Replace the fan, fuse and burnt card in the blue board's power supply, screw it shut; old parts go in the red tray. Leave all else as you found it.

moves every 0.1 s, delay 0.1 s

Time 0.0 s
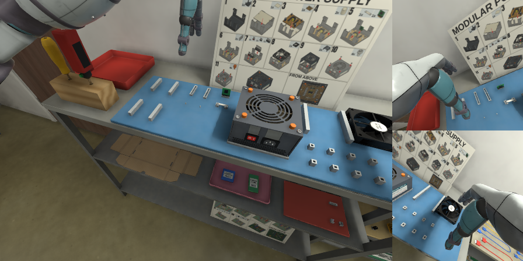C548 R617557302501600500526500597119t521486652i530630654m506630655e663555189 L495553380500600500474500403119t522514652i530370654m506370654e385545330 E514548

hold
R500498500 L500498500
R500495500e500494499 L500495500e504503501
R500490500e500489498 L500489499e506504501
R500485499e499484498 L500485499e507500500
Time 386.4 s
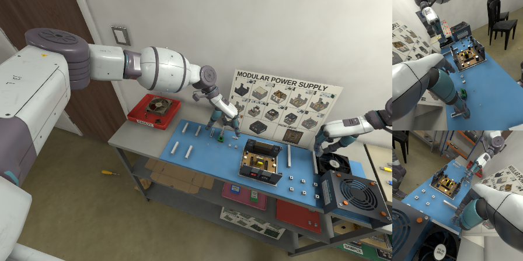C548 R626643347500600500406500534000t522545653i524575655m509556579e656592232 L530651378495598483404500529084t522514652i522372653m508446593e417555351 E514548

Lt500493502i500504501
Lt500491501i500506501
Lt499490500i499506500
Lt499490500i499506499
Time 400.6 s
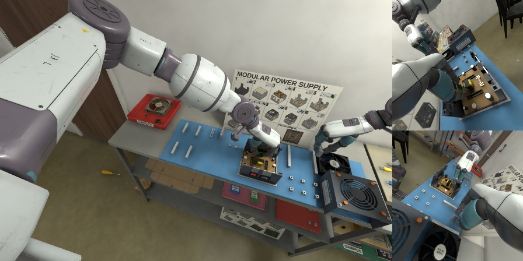C548 R626643347500600500406500534000t522545653i524575655m509556579e656592232 L568655351510599507405508529011t521464653i523420655m509445584e444541355 E514548

hold
L501503501
L502505501
L502505501
hold
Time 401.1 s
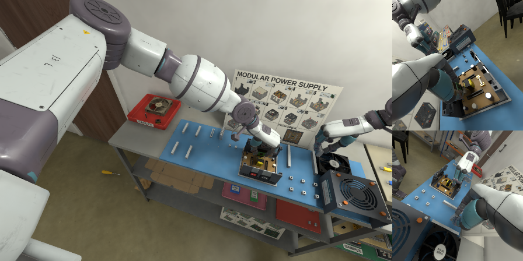C548 R626643347500600500406500534000t522545653i524575655m509556579e656592232 L569657351510599507405508529011t521464653i523420655m509445584e445543355 E514548

hold
hold
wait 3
L500501499
hold
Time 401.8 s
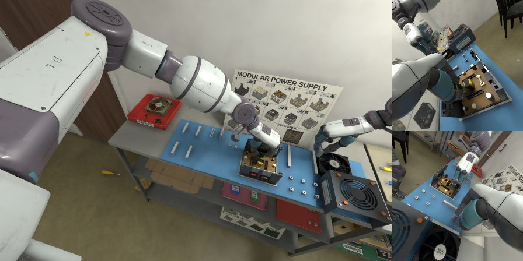C548 R626643347500600500406500534000t522545653i524575655m509556579e655592232 L569657351510599507405508529011t521464653i523420655m509445584e445543355 E514548

hold
hold
L500500501498500501500
L499500501496500502500
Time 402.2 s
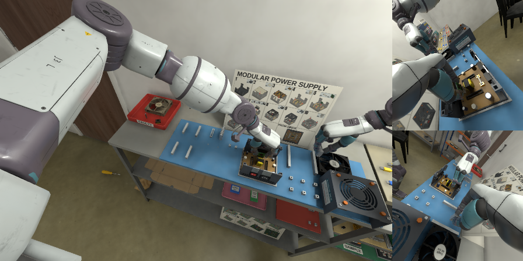C548 R626643347500600500406500534000t522545653i524575655m509556579e656592232 L569657351510599507405508529011t521464653i523420655m509445584e445543355 E514548

L499500501496500501500
hold
L500500500
L500502499
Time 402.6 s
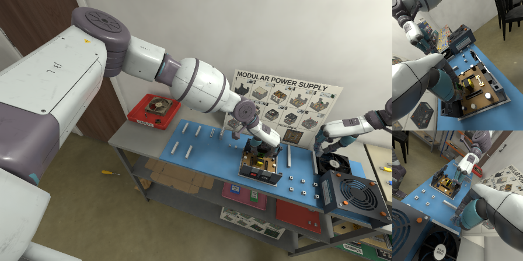C548 R627643347500600500406500534000t522545653i524575655m509556579e656592231 L568657351509600503404508528011t521464653i523420655m509445584e443547355 E514548

L500503499
L500503500
hold
hold
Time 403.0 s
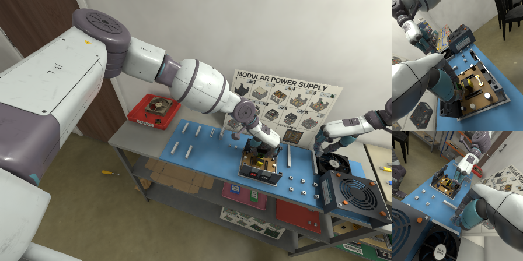C548 R626643347500600500406500534000t522545653i524575655m509556579e655592232 L568658351509600503404508529011t521464653i523420655m509445584e443548355 E514548

hold
L500500500
L500501500
L500502500
L500502500
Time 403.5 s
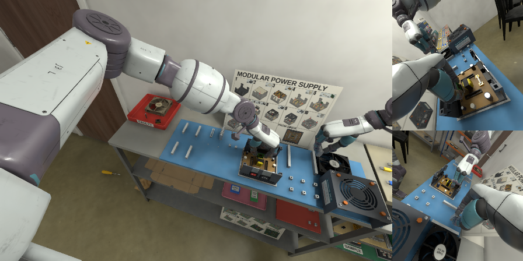C548 R626643347500600500406500534000t522545653i524575655m509556579e655592232 L568658351509600503404508528011t521464653i523420655m509445584e443548355 E514548

hold
hold
hold
L500500500
L500498500
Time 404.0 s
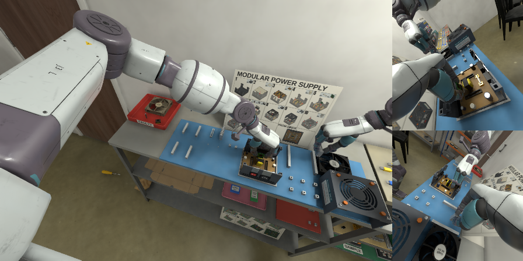C548 R626643347500600500406500534000t522545653i524575655m509556579e656592232 L568659351509600503404508528011t521464653i523420655m509445584e443548355 E514548

L500498500502500500500
L500499500504500499500
hold
hold
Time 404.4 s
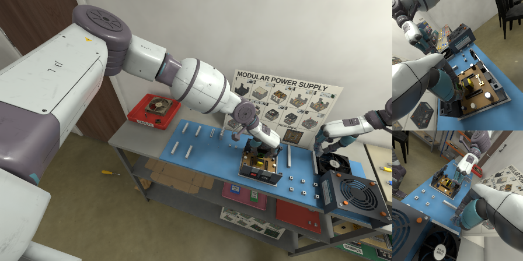C548 R626643347500600500406500534000t522545653i524575655m509556579e656592232 L569658351509599505404508529011t521464653i523420655m509445584e444545355 E514548

L500501500
hold
L500502500
L500502500
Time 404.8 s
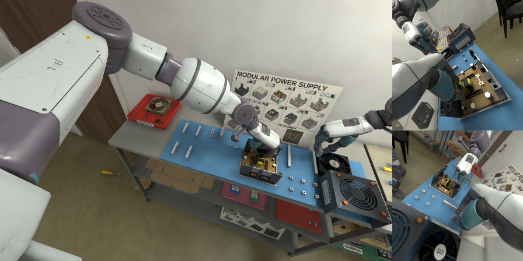C548 R626643347500600500406500534000t522545653i524575655m509556579e656592232 L569658351510599506405508529011t521464653i523420655m509445584e444545355 E514548

hold
L500501500
hold
hold
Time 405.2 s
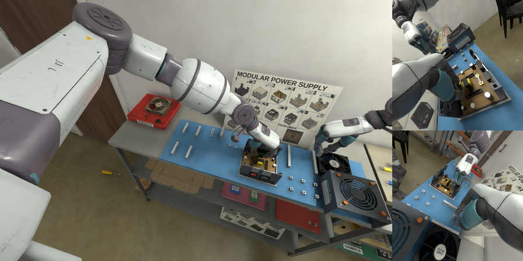C548 R627643347500600500406500534000t522545653i524575655m509556579e656592232 L569659351510599506405508529011t521464653i523420655m509445584e445545355 E514548

L500500500
hold
L500500501
hold
L501500502
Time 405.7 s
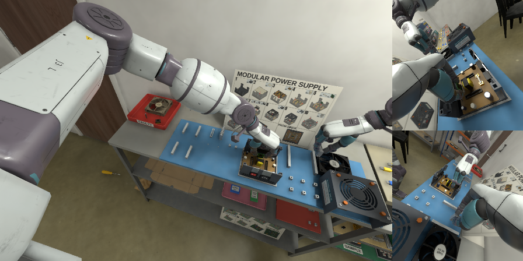C548 R626643347500600500406500534000t522545653i524575655m509556579e655592232 L568659351510599506405508529011t521464653i523420655m509445584e444545355 E514548

hold
hold
hold
hold
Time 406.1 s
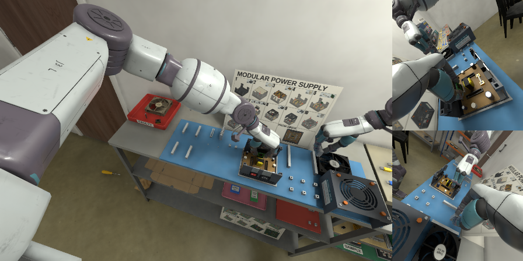C548 R626643347500600500406500534000t522545653i524575655m509556579e656592232 L569659352510599506405508529011t521464653i523420655m509445584e444545355 E514548

L500499500
Le502496500
hold
hold
hold
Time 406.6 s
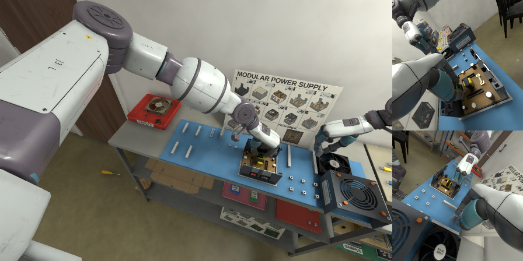C548 R626643347500600500406500534000t522545653i524575655m509556579e655592232 L569658352510599506405508529011t521464653i523420655m509445584e445544355 E514548

L499500499
L499500498
L499500498
hold
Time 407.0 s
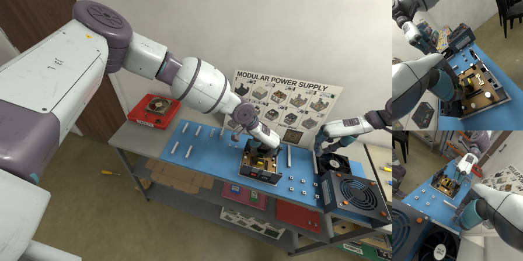C548 R626643347500600500406500534000t522545653i524575655m509556579e656592232 L568658351510599506405508529011t521464653i523420655m509445584e445544355 E514548

hold
hold
L499500500
hold
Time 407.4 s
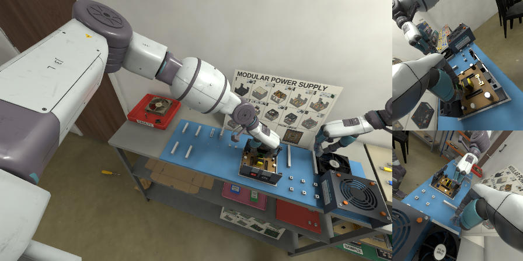C548 R626643347500600500406500534000t522545653i524575655m509556579e655592232 L568658351510599506405508529011t521464653i523420655m509445584e445544355 E514548

L498500500
hold
hold
hold
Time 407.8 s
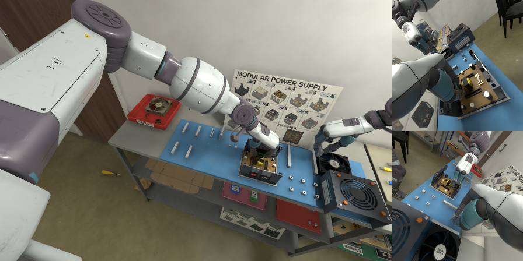C548 R626643347500600500406500534000t522545653i524575655m509556579e655592232 L568658351510599506405508529011t521464653i523420655m509445584e444544355 E514548

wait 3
L501500501
L502500501
L503500500
hold
L502500500
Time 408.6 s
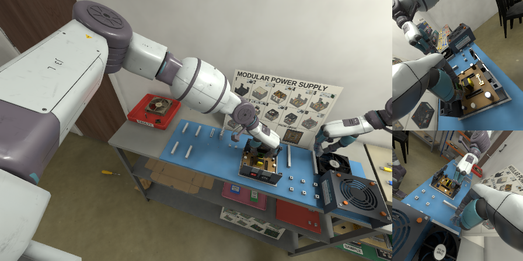C548 R626643347500600500406500534000t522545653i524575655m509556579e656592232 L569658351510599506405508529011t521464653i523420655m509445584e445544355 E514548

hold
Lt502495499m500500499
hold
hold
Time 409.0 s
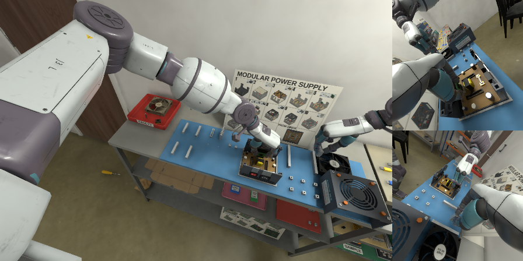C548 R626643347500600500406500534000t522545653i524575655m509556579e656592232 L569658351510599506405508529011t522464653i523420655m509445583e445544355 E514548

L500501499
hold
L500502499
hold
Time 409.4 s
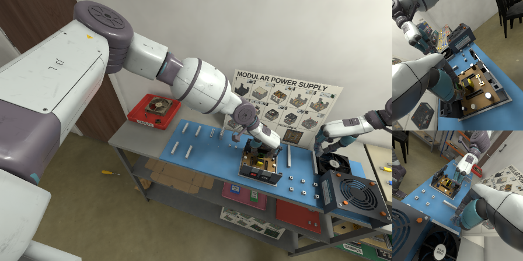C548 R626643347500600500406500534000t522545653i524575655m509556579e656592232 L569658351510599506405508529011t522464653i523420655m509445583e445544355 E514548

hold
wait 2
L500500500
L499499500
hold
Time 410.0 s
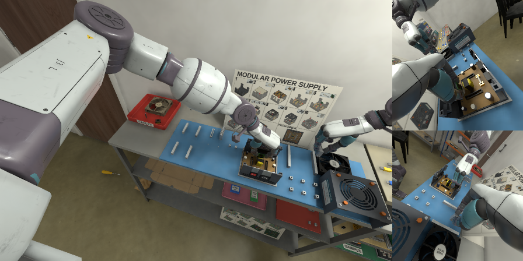C548 R626643347500600500406500534000t522545653i524575655m509556579e656592232 L569659351510599506405508529011t522464653i523420655m509445583e445544355 E514548

L499499500
L499499500t500495499
hold
hold
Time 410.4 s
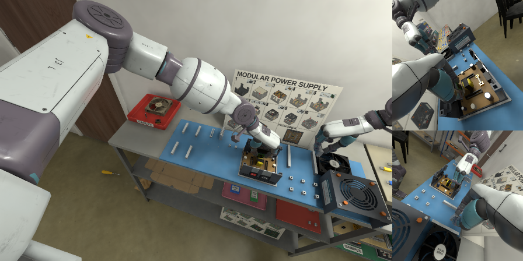C548 R626643347500600500406500534000t522545653i524575655m509556579e655592232 L568658351510599506405508529011t522464653i523420655m509445583e445544355 E514548

hold
hold
R498502496500504500500
R495503492500508500500
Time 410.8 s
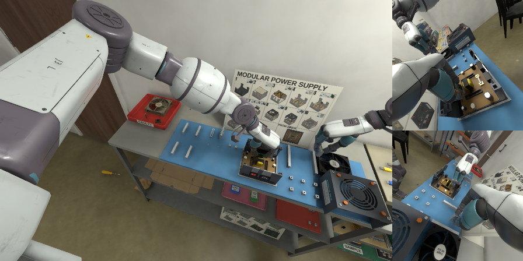C548 R626643347500600500406500534000t522545653i524575655m509556579e656592231 L568658351510599506405508529011t522464653i523420655m509445583e445544355 E514548

R493503489500510500500
R492502489500511500500
R493504488500512500500
R492505488500512501500
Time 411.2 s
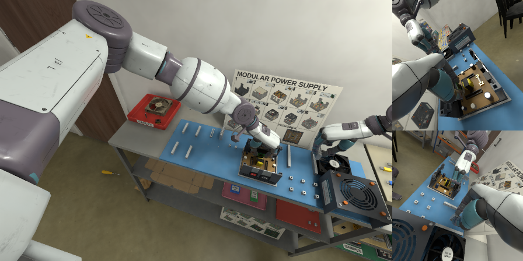C548 R624644343500600500412500548000t522545653i524575655m509556579e658590223 L568658351510599506405508529011t522464653i523420655m509445583e445544355 E514548

R493504489501511501500t501509497i501491497
R492504489501511500500t502511497i502489497
R493504488500511500500t501509497i501491497
R492504488500512501500t502511496i502489496
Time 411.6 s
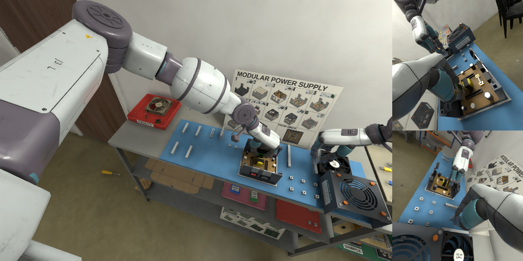C548 R620646338500600500421500561000t522545653i524574655m509556579e660587214 L568658351510599506405508529011t522464653i523420655m509445583e445544355 E514548

R493504489500512500500t501513496i502487496 Lt499496499i501506498
R493504489501511500500t502515495i503485495
R492504488501511500500t502520493i503480493
R492503488500512501500
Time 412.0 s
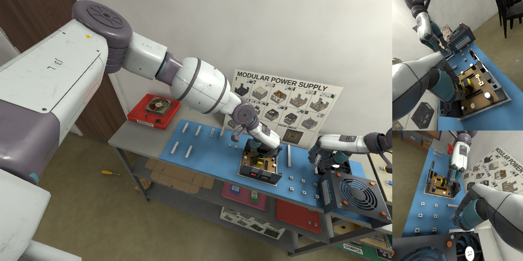C548 R618648334500600500432500573000t522545653i524574655m509556579e661583207 L568658351510599506405508529011t521465653i523421654m509445583e445544355 E514548

R492503488500512501500
R493504489500511500500i503481493
R494504490500509500500
R495503493500507500500
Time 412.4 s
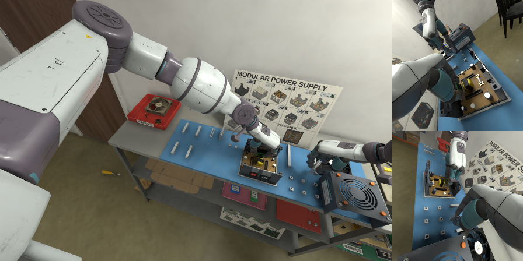C548 R614649329500600500445500584000t522546653i524574654m509556579e662579201 L568658351510599506405508529011t521465653i523421654m509445583e445544355 E514548

R497502496500504500500t502518494i503482493
Rt502513496i502487496m500500499 Lt501495499i500504499
Rt501507498i501492498
hold
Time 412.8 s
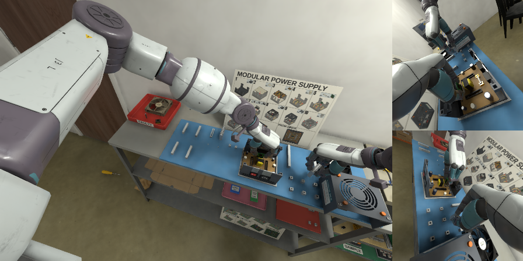C548 R613650328500600500449500586000t522545653i524574654m509556579e663578200 L568658351510599506405508529011t521465653i523421654m509445583e445544355 E514548

hold
Ri501492497 L500499500
hold
L501499500501501504500
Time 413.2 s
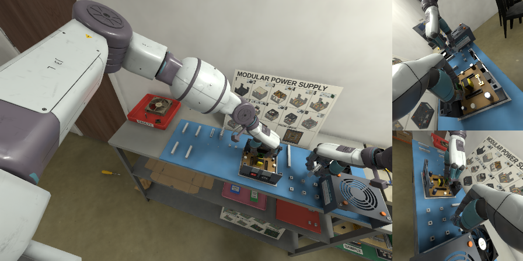C548 R613650328500600500449500586000t522545653i524574655m509556578e663578200 L568658351510599506405508529012t521465653i523421654m509445583e445544355 E514548

L503499500502501507500
Rt501509498i501491498 L505498499502502509500
L504499499502502509500e526482498
Rt502509497 L502501499501501506500
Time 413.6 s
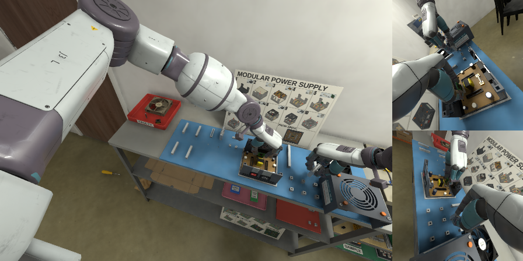C548 R613650328500600500449500586000t522545653i524575655m509556578e662578200 L569658351501600508405498531012t521465653i523421654m509445583e453538354 E514548

R500499500t502509497
Rt501508498
Rt501507498i501492497 L499499501
hold
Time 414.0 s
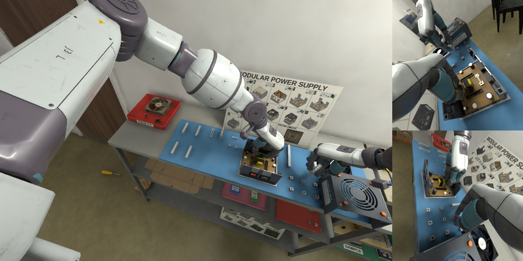C548 R614650327500600500449500586000t522545653i524574655m509556578e663578200 L569657351497600509405495531012t521465653i523421654m509445583e455536354 E514548

Ri501493498
hold
Rt501509498i501492498
Rt501508498
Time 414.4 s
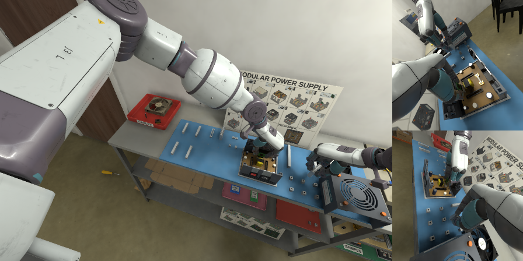C548 R613650327500600500449500586000t522545653i524575655m509556578e662578200 L569657351497600509405495531012t521465653i523421654m509445583e455536354 E514548

hold
L500501500
hold
L500502500
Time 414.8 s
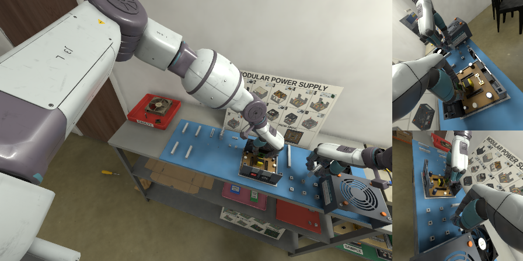C548 R613650327500600500449500586000t522545653i524575655m509556578e663578200 L569658351497600509405495531012t521465653i523421654m509445583e455536354 E514548

Rt501507498i501492498
Lt502494499
Ri501493498
Rt501506498
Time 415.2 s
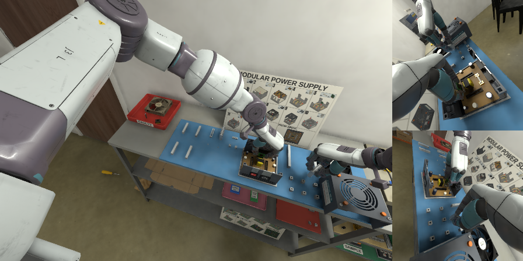C548 R613650327500600500449500586000t522545653i524575655m509556578e663578200 L569658351497600509405495531011t521465653i523421654m509445583e455536354 E514548

hold
hold
hold
L501500499
Rt501508498i501493498
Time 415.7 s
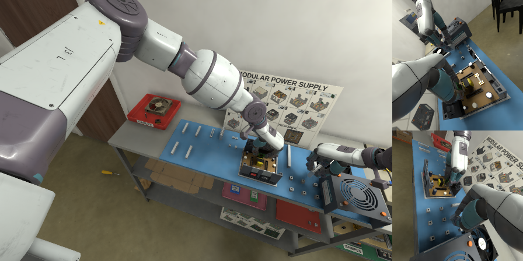C548 R613650327500600500449500586000t522545653i524574655m509556578e663578200 L569658351497600509405495531011t522465653i523420654m509445583e455536354 E514548

L502500499
hold
L502501500
L501501500
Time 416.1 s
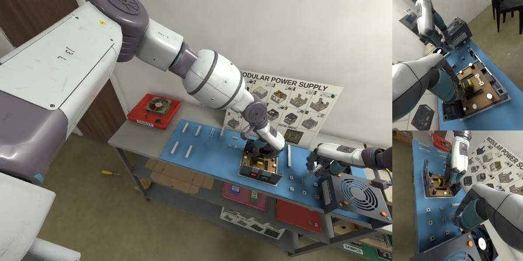C548 R613650327500600500449500586000t522545653i524575655m509556578e663578200 L570658350497600509405495531011t522465653i523420654m509445583e456536354 E514548

hold
hold
hold
hold
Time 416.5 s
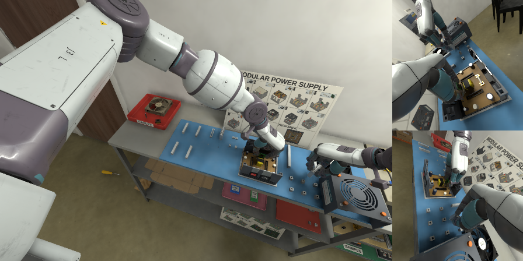C548 R613650327500600500449500586000t522545653i524575655m509556578e663578200 L570658350497600509405495531011t522465653i523420654m509445583e456537354 E514548

L499500500499500499500
L498500501499500497500
L497501501499500495500
L497500501498500495500t500495499
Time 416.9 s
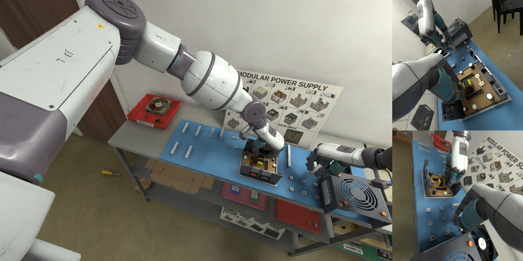C548 R613650327500600500449500586000t522545653i524575655m509556578e662578200 L570658350501600508405498531011t522465653i523420654m509445583e452539354 E514548

L498501501498500495500
L498501501498500495500
L498501501499500495500
L498500501499500496500
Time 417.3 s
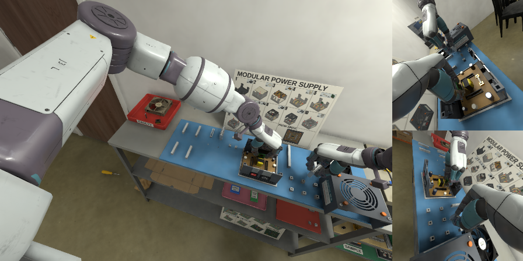C548 R613650327500600500449500586000t522545653i524575655m509556578e663578200 L569658351508600505405506531011t522465653i523420654m509445583e445546355 E514548

L499500501499500497500
hold
L500501500
hold
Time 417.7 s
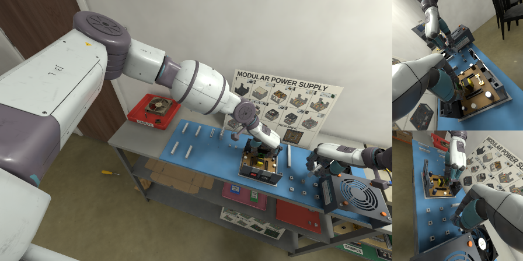C548 R614650327500600500449500586000t522545653i524575655m509556578e663578200 L569658351510599504405508531011t522465653i523420654m509445583e443549355 E514548

hold
hold
Lt500493498i501506499
L499501500t500491498i501507499m500500498
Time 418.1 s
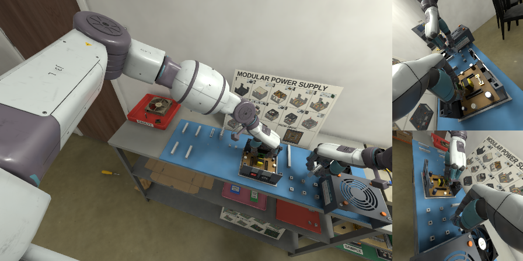C548 R613650327500600500449500586000t522545653i524575655m509556578e663578200 L569658351510599504405508531011t521464653i523420655m509445583e443549355 E514548

Li501508498m500499497
hold
L500501500m500499498
L500502500
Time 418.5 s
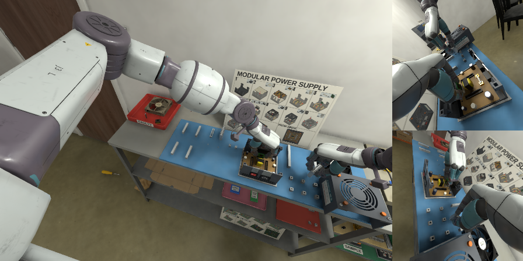C548 R613650327500600500449500586000t522545653i524575655m509556578e663578200 L569659351510599504405508531011t521464653i523420655m509444580e443549355 E514548

hold
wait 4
Lt502488497i502512497
L500502500t502487497
Li502513497
